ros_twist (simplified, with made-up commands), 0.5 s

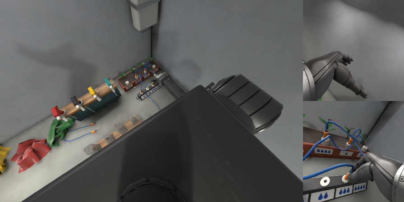R 494 -319 86, 13 21 -97, 85 -52 0, 0, tips 13 31 105, 14 46 106, 5 37 56, -8 35 50, -18 34 45. L 434 282 710, 77 -56 -31, -60 -80 -3, 81, tips 13 10 103, 18 -89 104, 3 -89 105, -11 -90 102, -24 -88 86. Base. Head -34 66. Camera 101 -32 783, 34 -23 -91, -56 -83 0

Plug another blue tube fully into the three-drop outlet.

right_twist: {linear: {x: 0.002, y: 0.001, z: -0.001}, angular: {x: -0.07, y: 0.02, z: 0.64}}
right_gripper: {position: 0.000}
right_thumb: {thumb_x: 0.000, thumb_y: 0.000, thumb_z: 0.000}
right_index: {index_x: 0.000, index_y: 0.000, index_z: 0.000}
right_middle: {middle_x: 0.000, middle_y: 0.000, middle_z: 0.000}
right_ring: {ring_x: 0.000, ring_y: 0.000, ring_z: 0.000}
right_little: {little_x: 0.000, little_y: 0.000, little_z: 0.000}
left_twist: {linear: {x: 0.000, y: 0.000, z: 0.000}, angular: {x: 0.00, y: 0.00, z: 0.00}}
left_gripper: {position: 0.081}
left_thumb: {thumb_x: 0.000, thumb_y: 0.000, thumb_z: 0.000}
left_index: {index_x: 0.000, index_y: 0.000, index_z: 0.000}
left_middle: {middle_x: 0.000, middle_y: 0.000, middle_z: 0.000}
left_ring: {ring_x: 0.000, ring_y: 0.000, ring_z: 0.000}
left_little: {little_x: 0.000, little_y: 0.000, little_z: 0.000}
cmd_vel: {linear: {x: 0.000, y: 0.000}, angular: {z: 0.000}}
head: {pan: 0.00, tilt: 0.00}
